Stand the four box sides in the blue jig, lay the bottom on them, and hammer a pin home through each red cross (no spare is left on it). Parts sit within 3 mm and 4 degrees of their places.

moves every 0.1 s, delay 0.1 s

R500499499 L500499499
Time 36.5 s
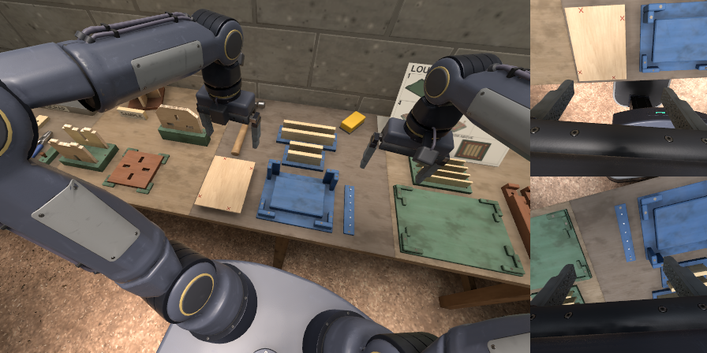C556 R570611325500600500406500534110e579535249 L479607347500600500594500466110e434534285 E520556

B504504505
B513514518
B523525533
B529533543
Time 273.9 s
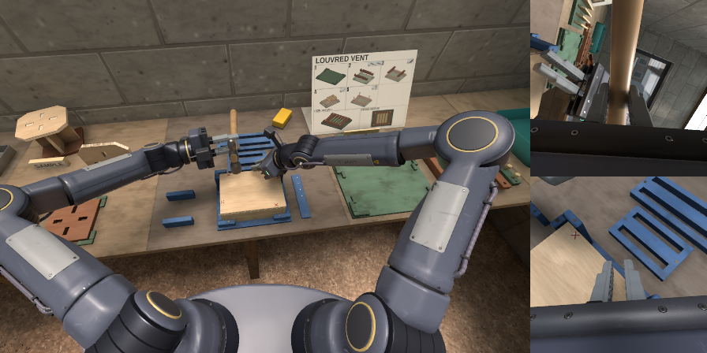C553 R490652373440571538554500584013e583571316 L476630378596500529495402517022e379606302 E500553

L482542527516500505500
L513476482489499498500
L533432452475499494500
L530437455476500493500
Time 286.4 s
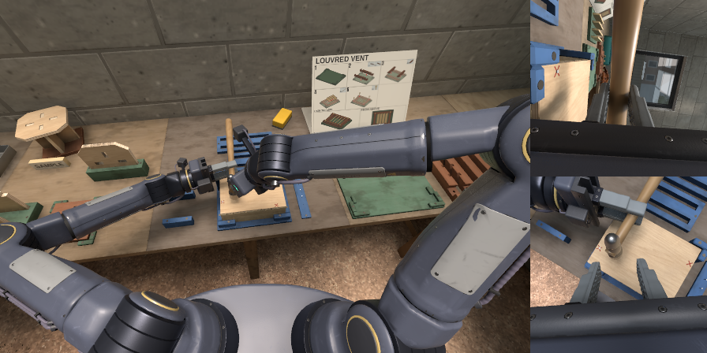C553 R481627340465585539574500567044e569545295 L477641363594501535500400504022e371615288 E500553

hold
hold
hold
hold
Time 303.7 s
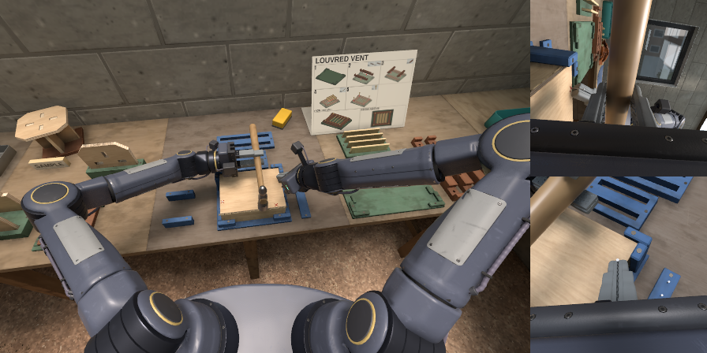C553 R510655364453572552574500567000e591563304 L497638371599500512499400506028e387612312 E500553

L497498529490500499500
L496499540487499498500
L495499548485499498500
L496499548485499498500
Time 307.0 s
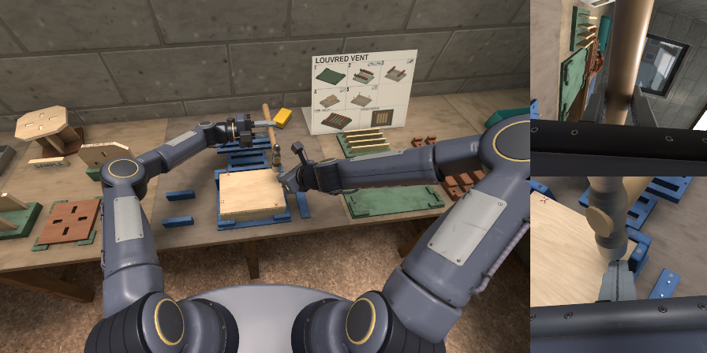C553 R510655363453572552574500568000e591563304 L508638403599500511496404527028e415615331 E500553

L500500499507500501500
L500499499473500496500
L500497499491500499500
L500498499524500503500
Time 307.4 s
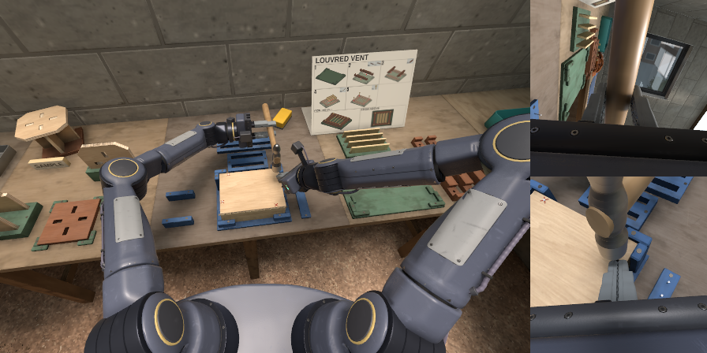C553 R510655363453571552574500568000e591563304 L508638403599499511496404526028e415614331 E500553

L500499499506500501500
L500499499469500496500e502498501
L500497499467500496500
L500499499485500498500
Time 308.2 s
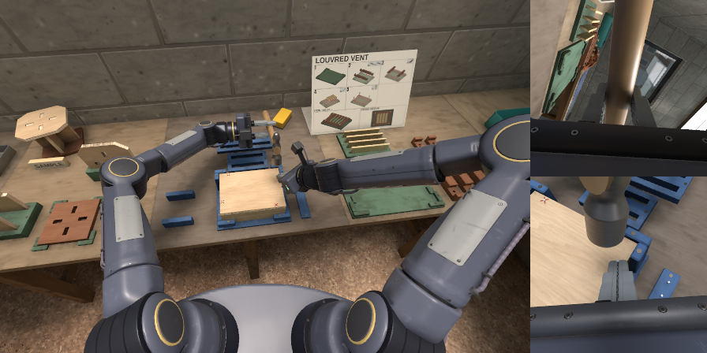C553 R510655363453571552574500568000e591563304 L508638403599500511496407536028e414614331 E500553

L500498498524500503500
L500498499537500505500
L500499499506500500500
L500498499473500496500
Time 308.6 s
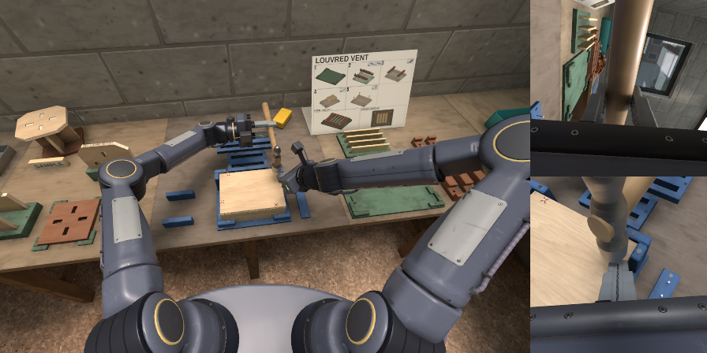C553 R510655363453571552574500568000e591563304 L508638403599500512500400502028e413616330 E500553

L500498499492500499500
L500498499524500503500
L500500498506500501500
L500499499473500496500
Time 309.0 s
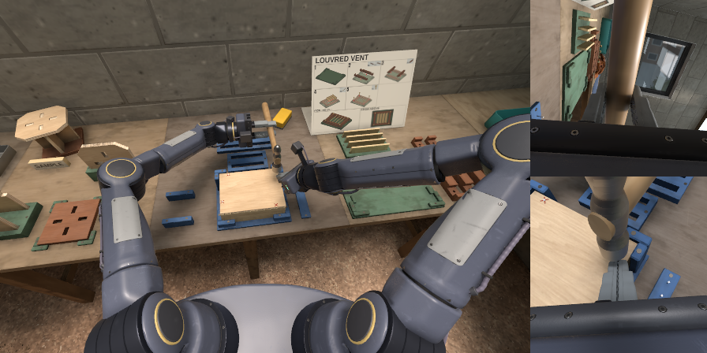C553 R510655363453571552574500568000e591563304 L508638403599500512500400502028e413616330 E500553

L500498499491500499500
L500498499524500503500
L500499499506500500500
L500499499473500496500
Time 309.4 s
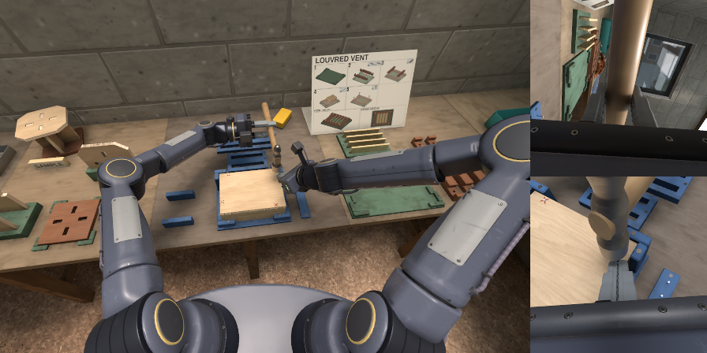C553 R510655363453571552574500568000e591563304 L508638403599500512500400502028e414615330 E500553

L500498499492500499500
L500498499524500503500
L500499499506500500500
L500499499472500496500
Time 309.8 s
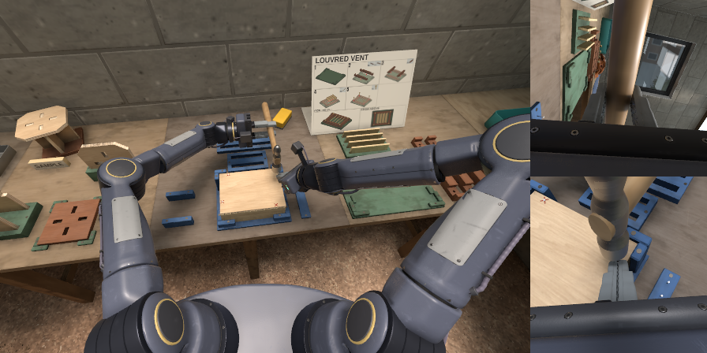C553 R510655363453571552574500568000e591563304 L508638403599500512500400502028e414615330 E500553

L500498499491500499500
L500498499523500503500
L500499498506500501500
L500499498473500496500
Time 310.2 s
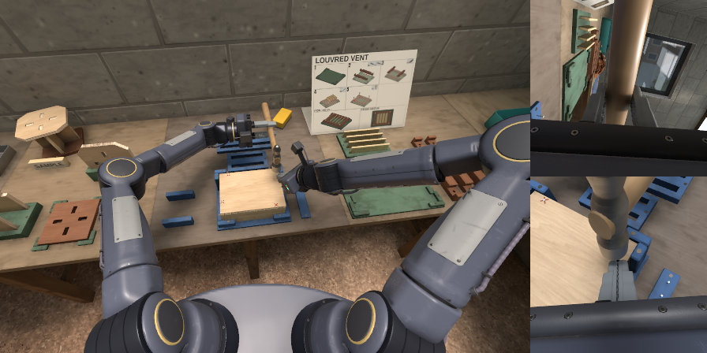C553 R510655363453571552574500568000e591563304 L508638403599500512500400502028e414615330 E500553

L500498499492500499500e500501500
L500498499525500503500
L500499499507500501500
L500498499469500495500
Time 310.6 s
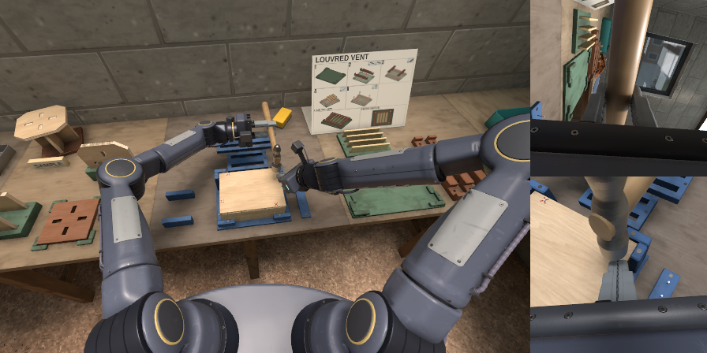C553 R510654363453571552574500567000e591562304 L508637403599500512500400502028e413615330 E500553

L500498500468499495500
L500498499485499498500
L500498499497500500500
hold
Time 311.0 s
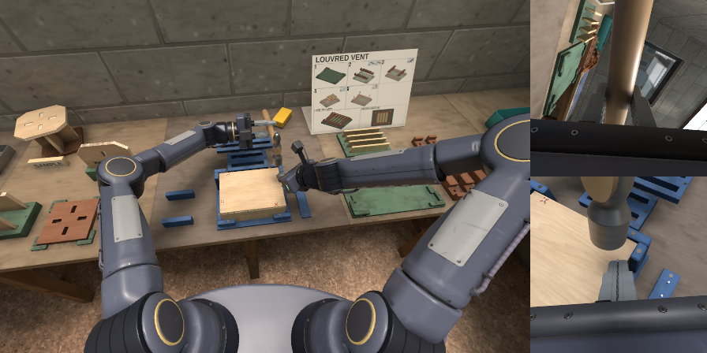C553 R510655363453571552574500568000e591562304 L508638403599500513496406535028e414613330 E500553

hold
L501499498
L501499498502500500500
L501498498522501503500
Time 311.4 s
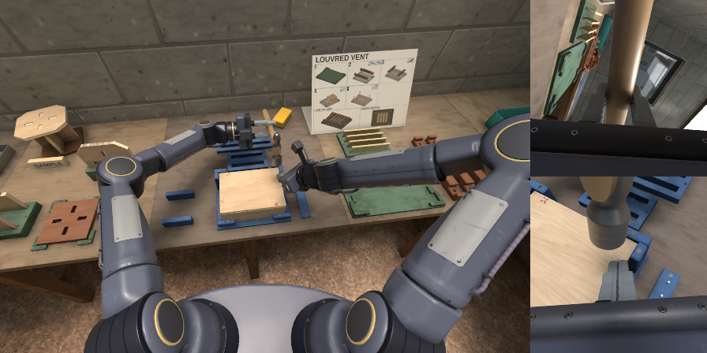C553 R510655363453571552574500568000e591562304 L508638403599500512496406534028e414613330 E500553

L500498498536501505500
L500499499507500500500
L500499499474499496500
L500498499491500498500
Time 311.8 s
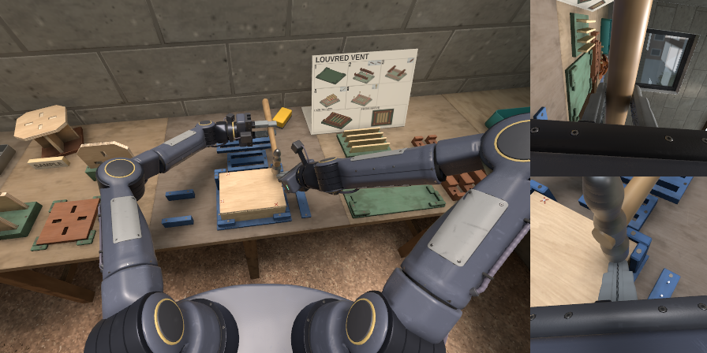C553 R510655363453571552574500568000e591562304 L509638403599500512499401514028e414614330 E500553

R501505498 L500498499523500503500
L499499499507500501500
L500499499474500497500
L500498499491500499500
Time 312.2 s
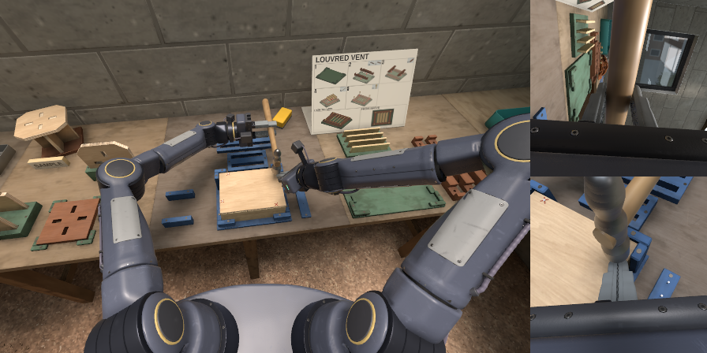C553 R510655363453571552574500568000e591563304 L508638402599500512499401514028e414613330 E500553

L500498499524500503500
L500499498506500500500
L500499499473500496500
L500498499491500499500
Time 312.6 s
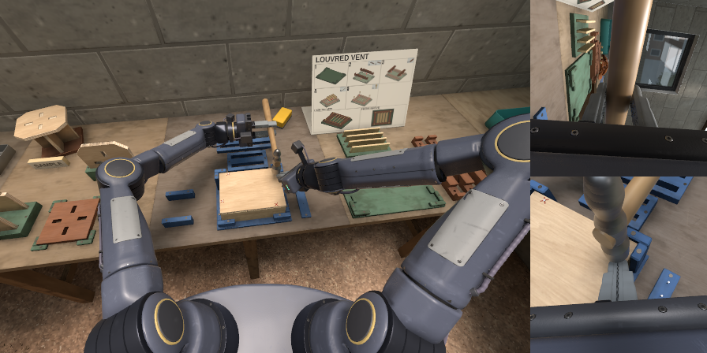C553 R510655363453571552574500568000e591563304 L509638402599500512499401514028e414613330 E500553

L500498499524500503500
L500499498507500501500
L500499499473500496500
L500498499491500498500e500502501
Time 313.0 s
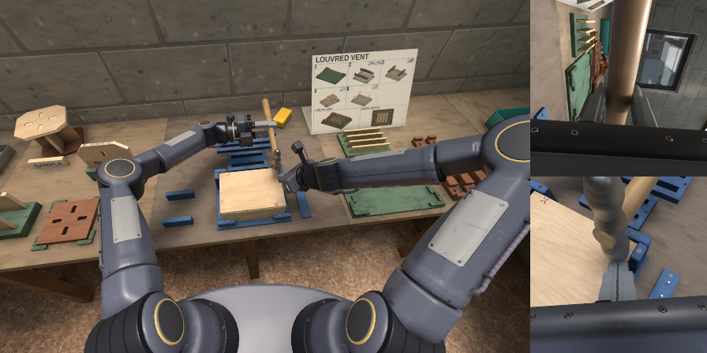C553 R510655363453571552574500568000e591563304 L508638402599501512499401514028e414613330 E500553

L500498499523500503500
L500499499506500501500
L500498499473500496500
L500498499492500498500
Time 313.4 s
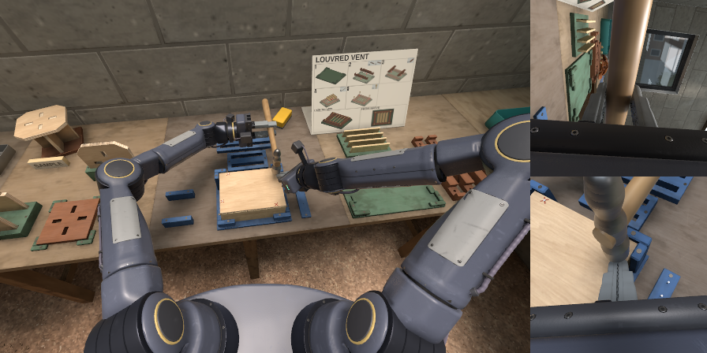C553 R510655363453571552574500568000e591563304 L509638402599501512499401514028e414614330 E500553

L500499499524500503500
L500499499506500501500
L500498499469500496500
L500498499468500496500
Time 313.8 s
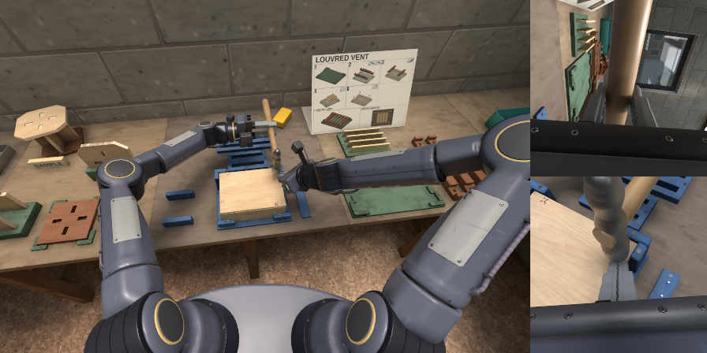C553 R510655363453571552574500568000e591563304 L509638402599500512499401515028e414613330 E500553

L500498499485500498500
hold
hold
L492499498
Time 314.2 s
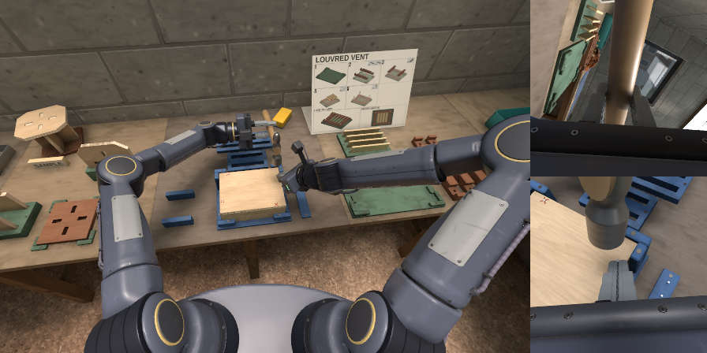C553 R510655363453571552574500568000e591563304 L508638402599500512496406535027e414613330 E500553

L482498495
L470498487500500500500
L466498477502500500500
L475498463508500501500
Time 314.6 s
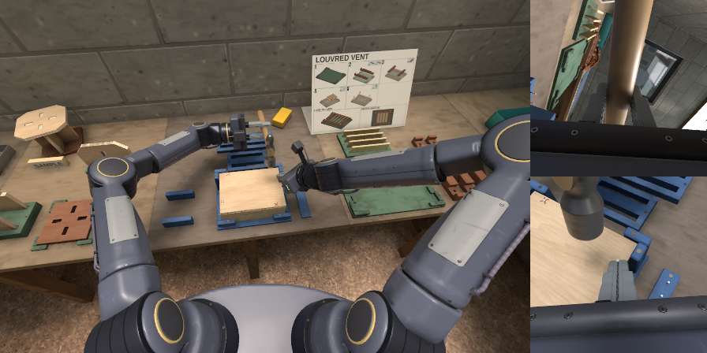C553 R510655363453571552574500568000e591563304 L500638399599501512497406533027e404610325 E500553

L492498452513500501500e462498473
L504498446515500501500e466504474
L506498448514501501500
L506498460510501501500
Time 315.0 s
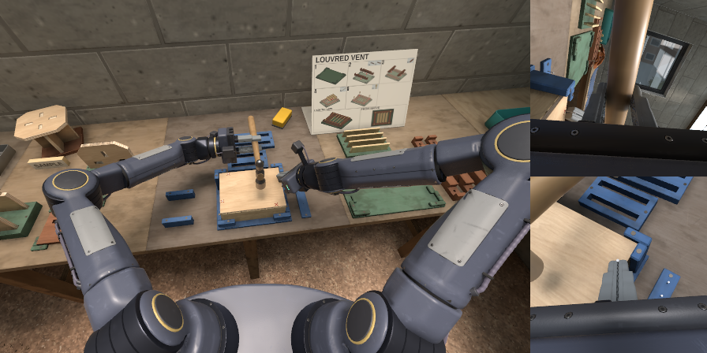C553 R511655363453571552574500567000e592564305 L496638380599500513498401513028e390611314 E500553

L504499472506501501500
L502499487
hold
hold
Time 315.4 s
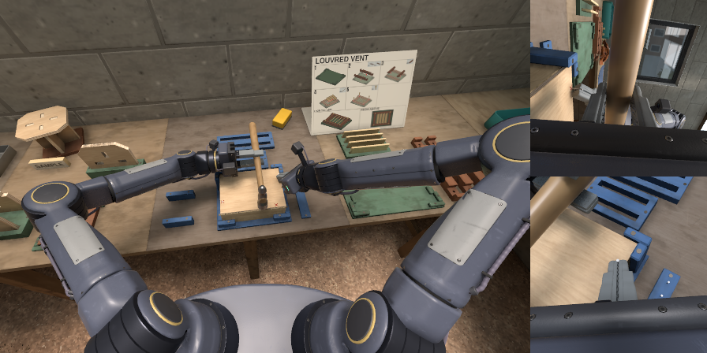C553 R510656364453571552574500567000e592564305 L498638370599500512500400504028e387612311 E500553

L500498499
R500499499500500500500
hold
hold
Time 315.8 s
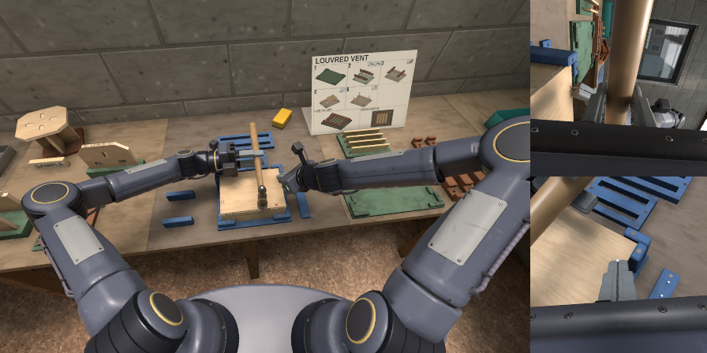C553 R511655363453571552574500567000e592564304 L498638370599500512500400504027e387612311 E500553

hold
hold
R500500499500500500513
hold
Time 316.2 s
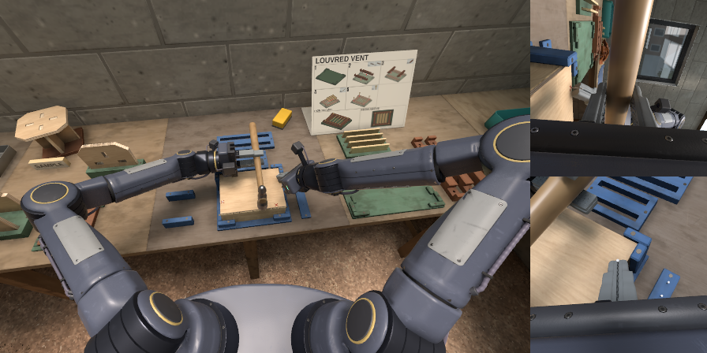C553 R510655363453571552574500567000e592564304 L497638370599500512500400504027e387612311 E500553

hold
hold
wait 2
R501499498 L500499501
R504498495499500499500 L499499507496500499500
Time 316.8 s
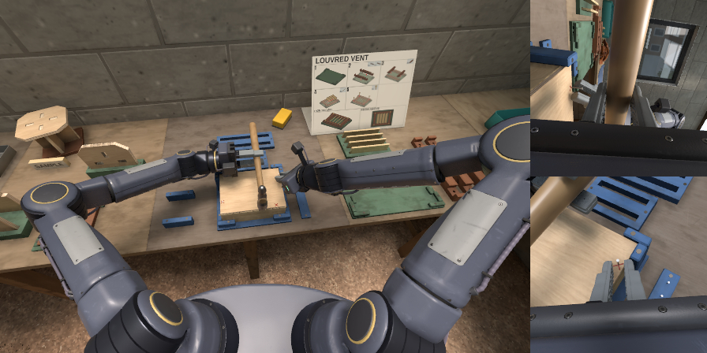C553 R510656363453571552574500567013e592564304 L497638370599500512500400504027e387612311 E500553

R506496492 L498499517493500499500
R507492491 L496499531488499498500
R510490492 L496499541485499498500
R515491493 L498498545483499498500
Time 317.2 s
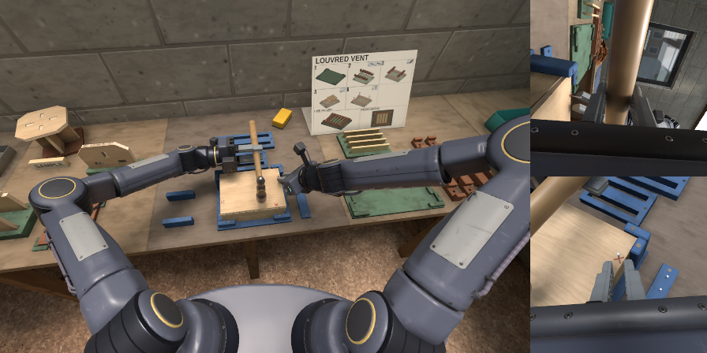C553 R513653361453572551574500567013e591559299 L496639380599500512498401516028e393611317 E500553

R519494496500499500500 L502497543484499498500
R522498504500495500500 L511497533488499499500
R523500512500490501500 L519496522493499499500
R526501519501485501500 L527495513
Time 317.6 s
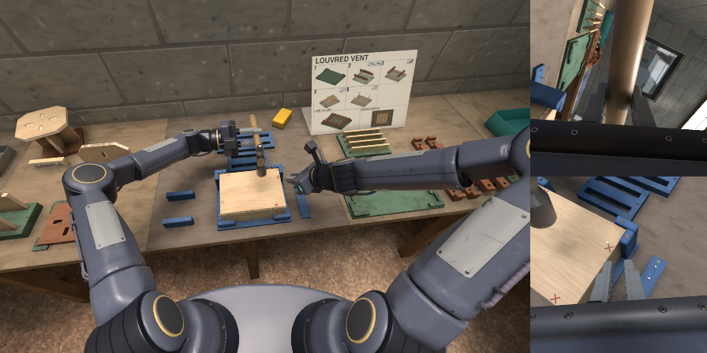C553 R521652361451572549571500571013e587552294 L498638396599500512496406534028e405611325 E500553

R528503521501484501500 L528495507
R524505516500487501500 L525496503
R515503509500492500500 L518497501
R506501503 L509497499
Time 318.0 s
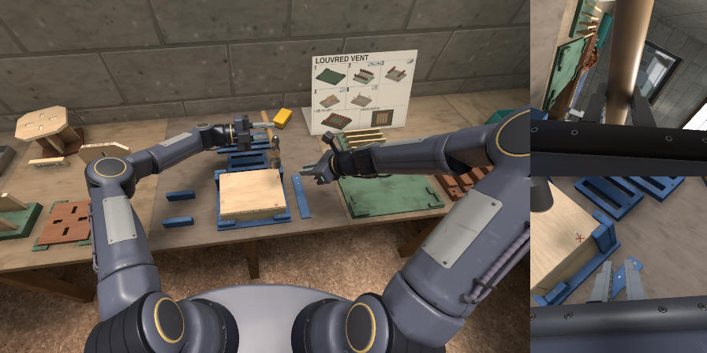C553 R531653369441571539555500583013e583552297 L509637399599500513496406534028e411611329 E500553

hold
hold
R500499499
hold
hold
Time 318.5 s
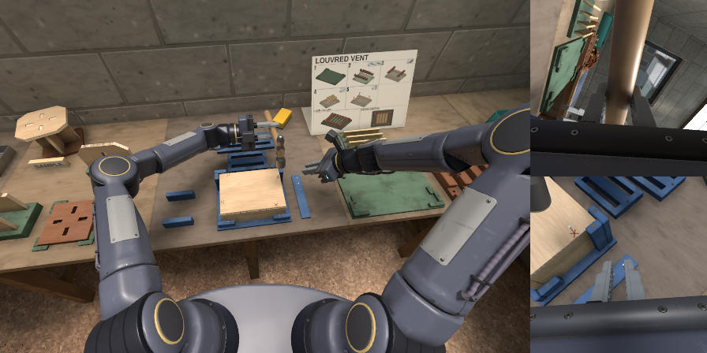C553 R532653369441571538554500584013e583552297 L510637399599500513496406534028e412611329 E500553

L499501500498501500500
L499505502
L499505502515501502500
L500502500538500504500
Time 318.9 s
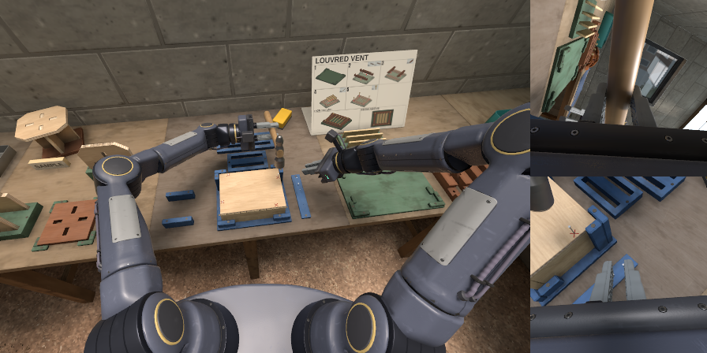C553 R532653369441571538554500584013e583552297 L510638400599501512498404526028e413613330 E500553

L499499499519500502500
L500499499478500497500
L500498499482500498500
L500498499519500502500
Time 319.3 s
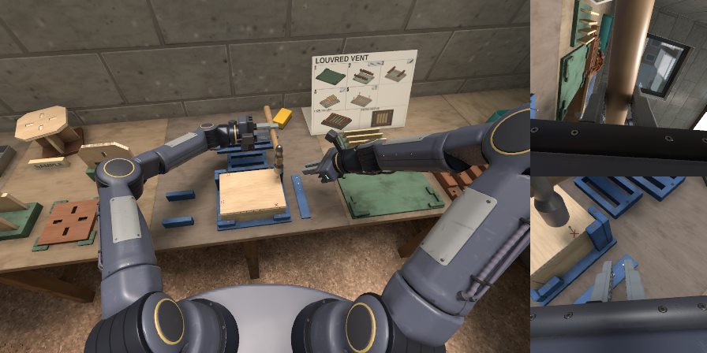C553 R532653369441571538554500584013e583552297 L510639400599500512498403523028e413613330 E500553

L499499498516500502500
L500499499478500497500
L501498499482500497500
L500497499519500502500
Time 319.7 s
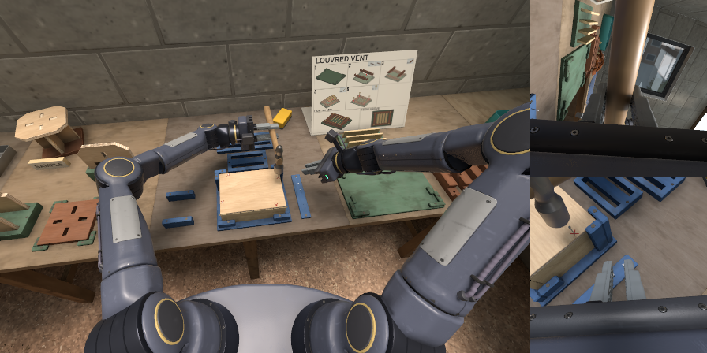C553 R532653369441571538554500584013e583552297 L510638400599500511497403524028e413613330 E500553

L499499498516500502500
L499498498478500497500
L501498498482500497500
Re499501502 L500498499520500502500e498510499
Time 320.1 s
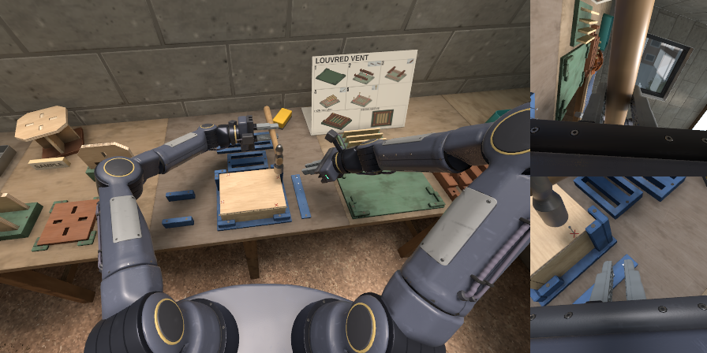C553 R532653369441571538554500584013e583552297 L510638400599500512497403523028e413613330 E500553

L499500499516500502500
L499499500478500497500
L501498499482500498500
R500499499 L501498498519500502500
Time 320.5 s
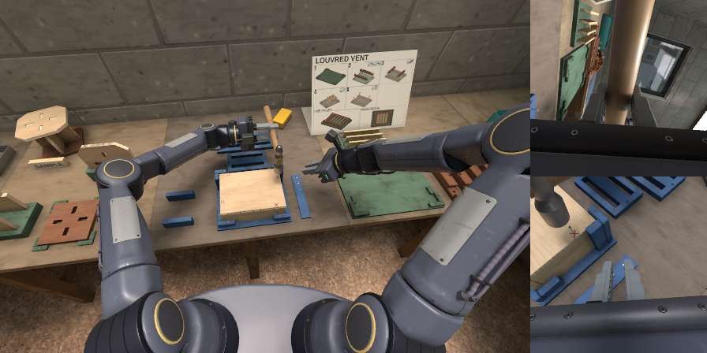C553 R532653369441571538554500584013e583552297 L510639400599500511498403523028e413614330 E500553

L499499498516500502500
L499499499478500497500
L500498499482500498500
L501497499520500502500
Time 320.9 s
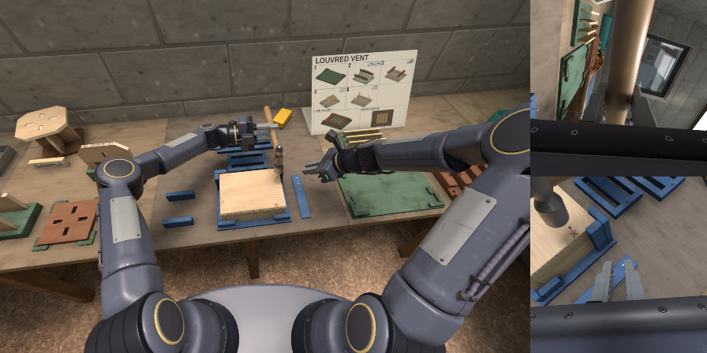C553 R532653369441571538554500584013e583552297 L510639400599500511498403523028e413614330 E500553

L500498498516500502500
L499499499478500497500
L500498499482500498500
L500498499519500502500
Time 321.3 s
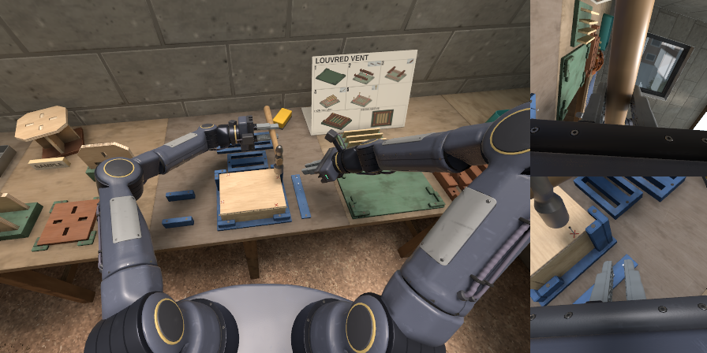C553 R532653369441571538554500584013e583552297 L510639400599500511498403523028e413614330 E500553

L500499498516500502500
L499499499478499497500
L500498499482500497500
L500498499519500502500
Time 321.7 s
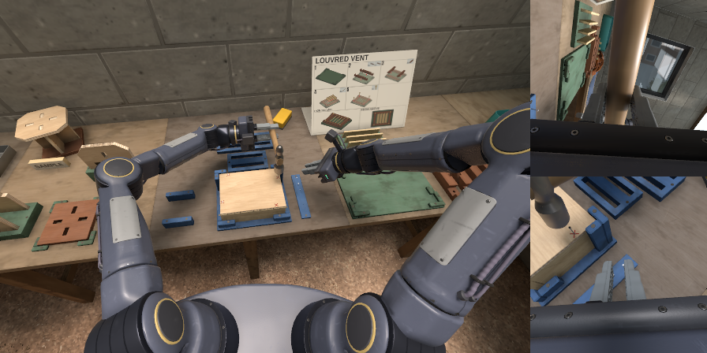C553 R532653369441571538554500584013e583552297 L510639400599500512498403523028e413614330 E500553

L500499499516500502500
L499498498479500497500
L500498498482500497500
L500498499518500502500
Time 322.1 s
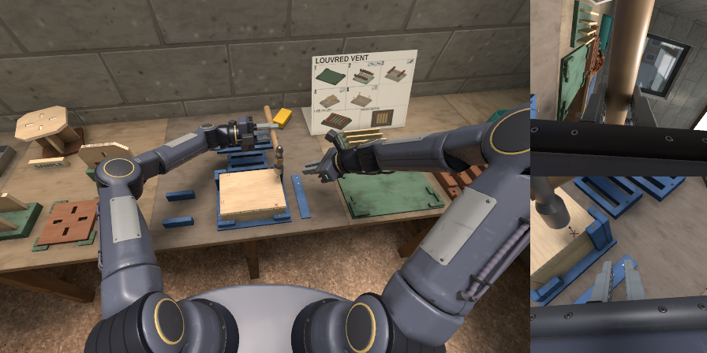C553 R532653369441571538554500584013e583552297 L510639400599500512497403523028e413613330 E500553

L500496498515500502500
L500491498477500497500
L501491497464500495500
L500494498480500498500
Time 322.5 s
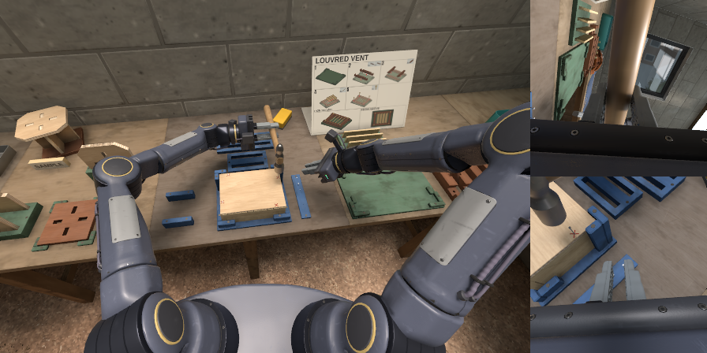C553 R532653369441571538554500584013e583552297 L510637400599500512496405532028e413611330 E500553

hold
L500498499
L500499499499500499500
hold
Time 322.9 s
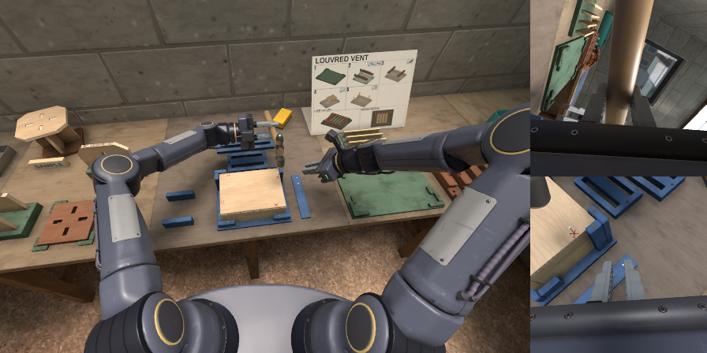C553 R532653369441571538554500584013e583552297 L510637400599500511496407535027e413611330 E500553

L500497498
L501492497499499499500
L501493498507499500500
L499507502529500503500
